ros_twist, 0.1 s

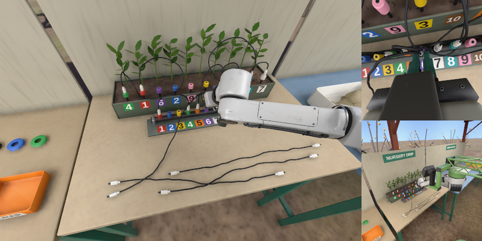R 936 -32 98, 55 -1 -83, 1 -100 1, 11. Base. Head -12 50. Camera 518 179 536, 63 -13 -77, -21 -98 0

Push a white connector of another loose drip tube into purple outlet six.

twist: {linear: {x: 0.038, y: 0.001, z: -0.005}, angular: {x: 0.03, y: -0.03, z: -0.11}}
gripper: {position: 0.000}
cmd_vel: {linear: {x: 0.000, y: 0.000}, angular: {z: 0.00}}
head: {pan: 0.00, tilt: 0.00}
